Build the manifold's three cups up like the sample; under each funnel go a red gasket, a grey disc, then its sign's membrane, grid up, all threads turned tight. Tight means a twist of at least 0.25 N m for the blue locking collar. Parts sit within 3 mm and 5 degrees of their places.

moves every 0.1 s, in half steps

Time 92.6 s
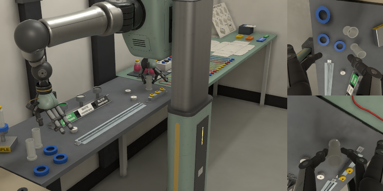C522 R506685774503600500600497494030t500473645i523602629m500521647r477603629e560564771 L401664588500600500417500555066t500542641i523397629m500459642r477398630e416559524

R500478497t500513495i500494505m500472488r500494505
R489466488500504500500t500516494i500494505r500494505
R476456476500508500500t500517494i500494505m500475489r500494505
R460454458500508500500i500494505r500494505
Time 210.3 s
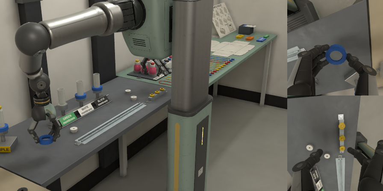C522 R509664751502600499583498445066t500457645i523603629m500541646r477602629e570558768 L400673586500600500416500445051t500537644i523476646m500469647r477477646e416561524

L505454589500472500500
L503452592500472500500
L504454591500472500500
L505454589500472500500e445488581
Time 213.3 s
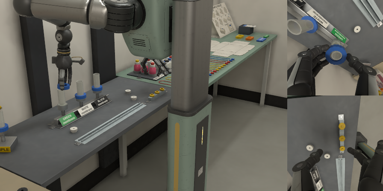C522 R509665751502600498583497445066t500457645i523603629m500541646r477602629e571558768 L402649669491600500502500400051t500537644i523476646m500469647r477477646e390547606

L493506493
L493506493
L494508494
L494508497
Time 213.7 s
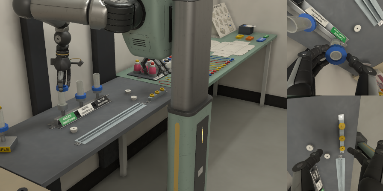C522 R509665751502600498583497445066t500457645i523603629m500541646r477602629e571558768 L401651668491600500502500400051t500537644i523476646m500469647r477477646e390548605

L494508497
L494508497t500479496m500520494
L493506496
L493506496501500499500
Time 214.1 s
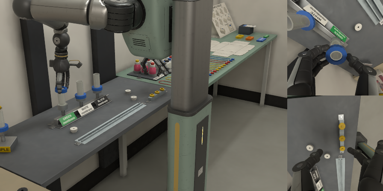C522 R509665751502600498583497445066t500457645i523603629m500541646r477602629e571558768 L399653668491600500502500400051t500538645i523477646m500469647r477478646e390549605

L497506497500500494500
L500506497500500492500
L501504499502500490500
L501506499502500490500
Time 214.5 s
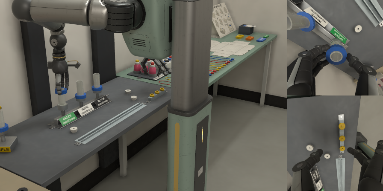C522 R509665751502600498583497445066t500457645i523603629m500541646r477602629e571558768 L399655668497600500502500400051t500538645i523477646m500470647r477478646e389551603

L503506497500500492500
hold
hold
hold
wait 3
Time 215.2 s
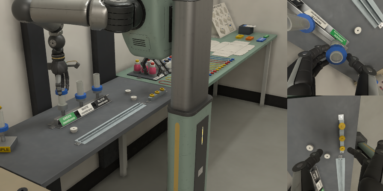C522 R509665751502600498583497445066t500457645i523603629m500541646r477602629e571558768 L399655668500600500502500400051t500538645i523477646m500470647r477478646e389552603

L500496497
hold
hold
hold
L503508497
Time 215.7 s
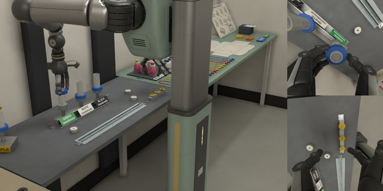C522 R509665751502600498583497445066t500457645i523603629m500541646r477602629e571558768 L399655668500600500502500400051t500538645i523477646m500470647r477478646e389552603

L503518497
L501528496
L500536497
L500542497e501524513
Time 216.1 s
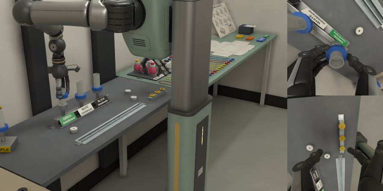C522 R509665751502600498583497445066t500457645i523603629m500541646r477602629e571558768 L400661668500600500502500400051t500538645i523477646m500470647r477478646e389556604

L500542497e503520514
L501536496
L500526497
L501518496
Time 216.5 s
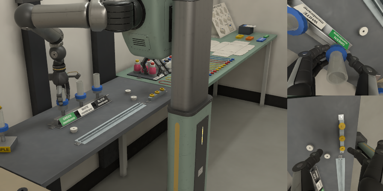C522 R509665751502600498583497445066t500457645i523603629m500541646r477602629e570558768 L399669668500600500502500400051t500538645i523477646m500470647r477478646e390560606

L503510497500504500500
L504504496500526500500
L506502494500552500500
L504502493500578500500
